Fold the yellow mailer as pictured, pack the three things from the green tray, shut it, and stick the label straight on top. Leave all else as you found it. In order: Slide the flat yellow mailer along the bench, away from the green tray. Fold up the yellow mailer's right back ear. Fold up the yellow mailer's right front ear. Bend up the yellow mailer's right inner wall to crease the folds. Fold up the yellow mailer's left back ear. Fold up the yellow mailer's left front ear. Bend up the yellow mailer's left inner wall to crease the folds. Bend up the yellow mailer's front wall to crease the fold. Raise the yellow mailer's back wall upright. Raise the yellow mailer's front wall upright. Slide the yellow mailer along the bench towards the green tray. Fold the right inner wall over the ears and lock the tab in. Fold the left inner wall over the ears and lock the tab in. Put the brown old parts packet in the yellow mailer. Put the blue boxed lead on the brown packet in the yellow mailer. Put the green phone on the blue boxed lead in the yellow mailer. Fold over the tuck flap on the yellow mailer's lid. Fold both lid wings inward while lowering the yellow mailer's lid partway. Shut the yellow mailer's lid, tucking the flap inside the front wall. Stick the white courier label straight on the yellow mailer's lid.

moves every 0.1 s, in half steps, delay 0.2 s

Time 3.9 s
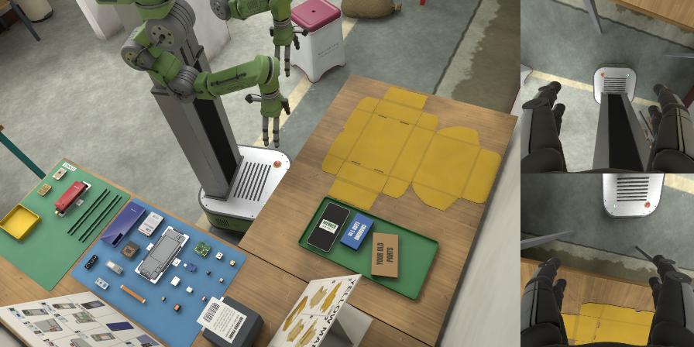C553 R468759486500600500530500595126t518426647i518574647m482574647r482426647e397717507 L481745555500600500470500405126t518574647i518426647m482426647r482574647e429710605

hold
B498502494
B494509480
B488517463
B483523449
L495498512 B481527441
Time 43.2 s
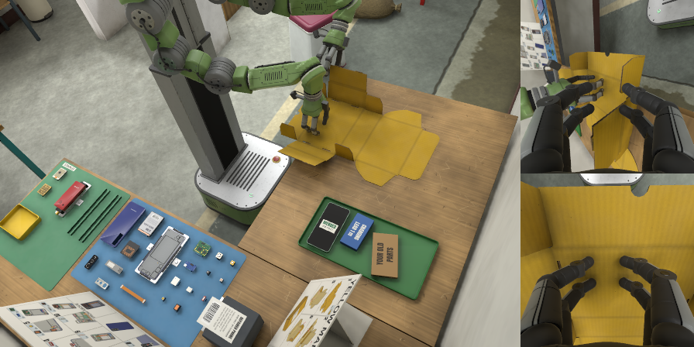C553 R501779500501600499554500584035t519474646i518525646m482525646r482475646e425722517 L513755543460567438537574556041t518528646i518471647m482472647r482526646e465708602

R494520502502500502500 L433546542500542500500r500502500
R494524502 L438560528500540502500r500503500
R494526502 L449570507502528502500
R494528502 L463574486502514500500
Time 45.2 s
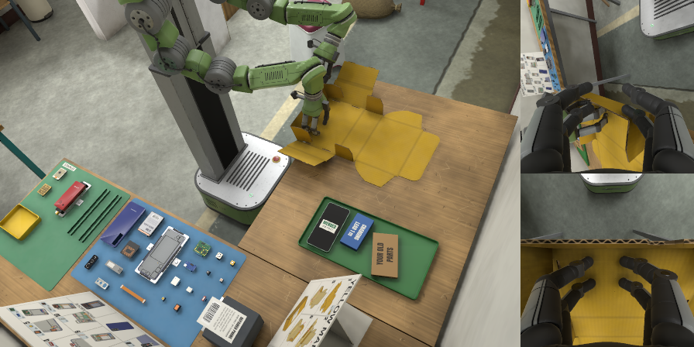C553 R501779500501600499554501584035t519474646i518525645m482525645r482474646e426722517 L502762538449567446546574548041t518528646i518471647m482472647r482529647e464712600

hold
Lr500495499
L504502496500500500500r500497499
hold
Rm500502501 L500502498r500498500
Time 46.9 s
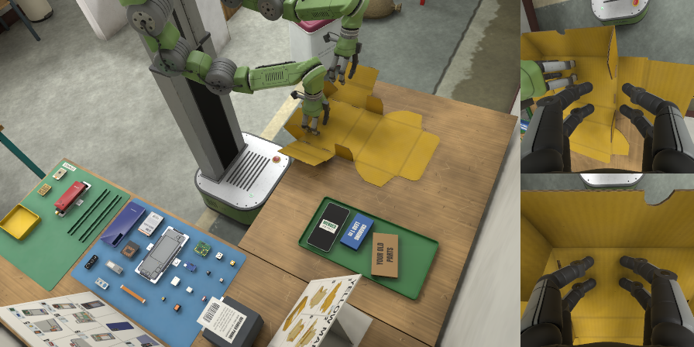C553 R501779500500600499554500584036t519474646i518526646m482526646r482474646e426722517 L531754530484597480555526579041t518528646i518471647m482473647r482527647e475706587

R523484487t500499500i500501501m500502500r500499500 L576524441519498483500
R539496478 L570526444517500485500
R531502484r500499500 L544518465
R510500495 L515508487502500494500
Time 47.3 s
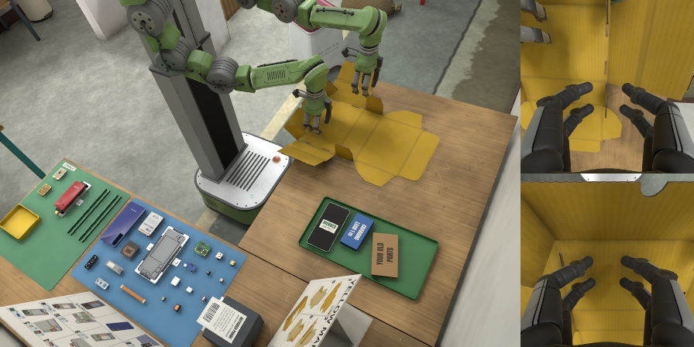C553 R504776498500600500554500584039t519473647i518528647m482527646r482473647e428721517 L548758517497600497554504584041t518528646i518471647m482472647r482528647e489699570

hold
R494496504
L494498506
hold
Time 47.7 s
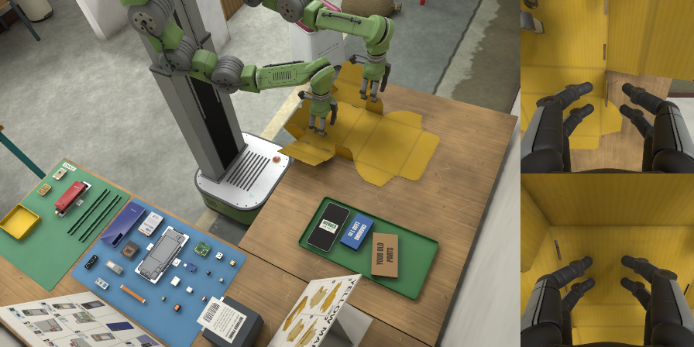C553 R507777497500600500554500584039t519472647i518528647m482528646r482472647e432719515 L553760514500600499554500584041t518528646i518471647m482472647r482528647e493695565

hold
R502502498
hold
hold
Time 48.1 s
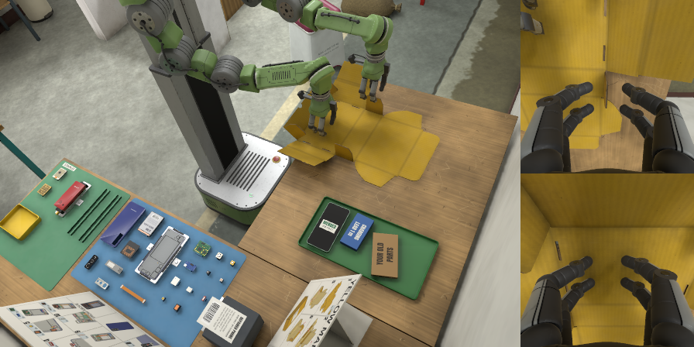C553 R507777497500600500554500584039t519472647i518528647m482528646r482472647e432719515 L552760514500600499554500584041t518528646i518471647m482472647r482528647e493696565

hold
R496500502500502500500t500495500i500505500m500504500r500495500 L498512498t500495500i500505500m500505500r500495500
R498502502500504500500t500490500i500510500m500510500r500489500 L500528494500502500500t500490500i500511500m500511500r500489500
R498504502t500485500i500515500m500515500r500485500 L500532496t500497500i500506499m500506499r500495499
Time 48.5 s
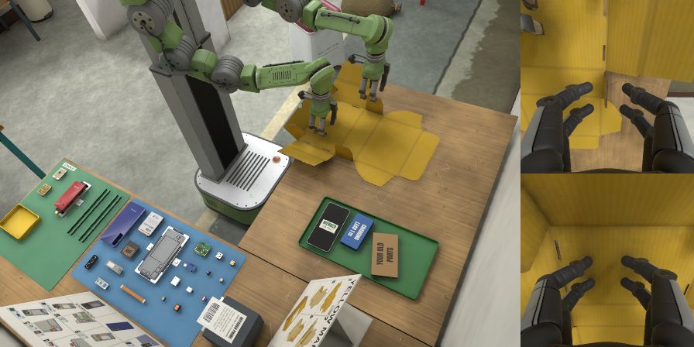C553 R507777497500600500554500584040t519472647i518528647m482528646r482472647e432719515 L553760514501600499554500584041t518528646i518472647m482472647r482528647e493696565

R498504500500502500500t500487500i500514500m500514500r500486500 L498528496500502500500t500488496i500518494m500518494r500482494
R498510500 L496524500t500496500i500504500m500503500r500497500
R498516502498502500500 L496516502t500494499i500508498m500508498r500492498
R496520502496500502500 L498508502t500487495i500519492m500519492r500482492
